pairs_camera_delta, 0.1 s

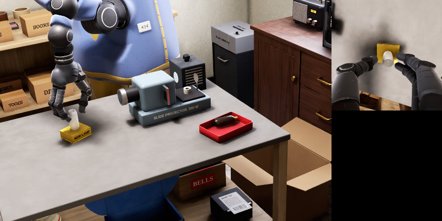R -311 3 1737, 8 90 43, -69 36 -63, 46, tips 0 -35 177, 15 33 178, -15 34 178. Camera 824, -8 -90 -43

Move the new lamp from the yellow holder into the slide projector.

position x=+0 y=+0 z=+0 grip=-10 thumb thumb_x=+0 thumb_y=+5 thumb_z=+0 index index_x=+0 index_y=-4 index_z=+0 middle middle_x=+0 middle_y=-4 middle_z=+0
